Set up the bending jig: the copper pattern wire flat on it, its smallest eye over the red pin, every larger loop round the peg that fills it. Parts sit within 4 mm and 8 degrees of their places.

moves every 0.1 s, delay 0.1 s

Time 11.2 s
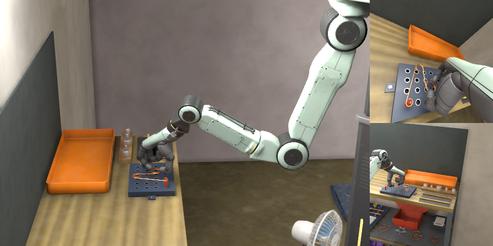C522 R480719689502600498414503550013t523534629i523579630m508553577r487550569e586694677

R500510500
hold
R500502500
R500500500
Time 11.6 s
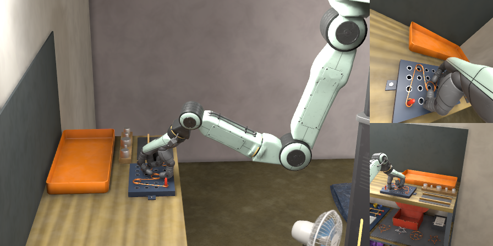C522 R480723689502600498414502550013t523534629i523579630m508553577r487550569e588694677

hold
hold
hold
R501501500
R501502501
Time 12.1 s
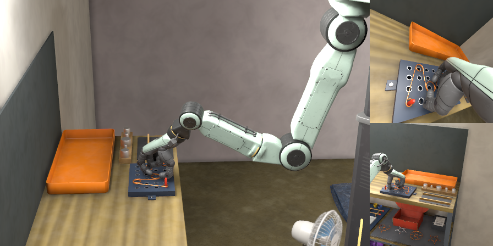C522 R480723689502600498414502550013t523534629i523579630m508553577r487550569e588694677

R500503501
R500503500
hold
hold
